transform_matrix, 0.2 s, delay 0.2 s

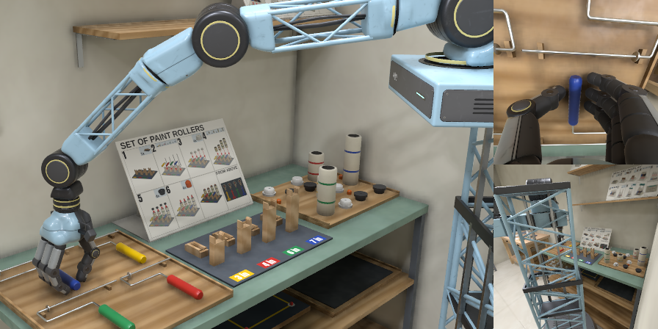R 919 -10 37, 3 3 -100, 69 72 5, 36, tips 0 -31 176, 30 28 178, 0 28 178, -30 28 178. Base. Camera 507 1262 750, 0 -95 -32, -100 0 1
matrix: -0.720 0.693 0.033 0.919 0.694 0.719 0.033 -0.010 -0.001 0.047 -0.999 0.037; gripper: 0.036; thumb: 0.000 -0.031 0.176; index: 0.030 0.028 0.178; middle: 0.000 0.028 0.178; ring: -0.030 0.028 0.178
base: 0.000 0.000 0.000

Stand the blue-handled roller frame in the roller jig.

matrix: -0.720 0.693 0.036 0.919 0.694 0.719 0.033 -0.010 -0.003 0.049 -0.999 0.036; gripper: 0.026; thumb: 0.000 -0.024 0.176; index: 0.030 0.022 0.178; middle: 0.000 0.022 0.178; ring: -0.030 0.022 0.178
